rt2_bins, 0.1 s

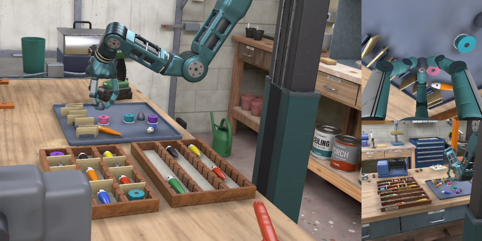R 525 1 59, 0 0 -100, -54 84 0, 20, tips 0 -18 152, 16 9 152, -16 9 152. Base. Camera 538 1486 490, -18 -94 -30, -98 16 8

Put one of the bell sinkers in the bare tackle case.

0 122 142 131 126 127 142 246 128 128 128 128 128 128 128 128 128 128 128 128
